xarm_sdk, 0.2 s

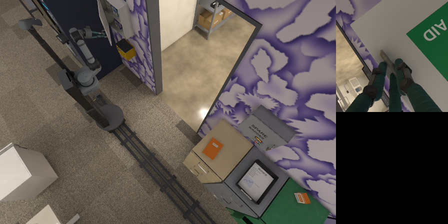R 460 382 277, 88 -8 -47, 9 100 0, 19. Base. Camera 220 -1305 1760, 21 32 -92, 84 -54 1
arm.set_servo_cartesian([460.1, 381.9, 277.4, -179.6, 62.3, 175.1])
arm.set_gripper_position(124)
base.move(0.0, 0.0, 0.0)

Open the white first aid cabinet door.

arm.set_servo_cartesian([418.0, 409.4, 277.4, -179.6, 62.3, 175.1])
arm.set_gripper_position(0)
base.move(0.0, -0.1, 0.0)
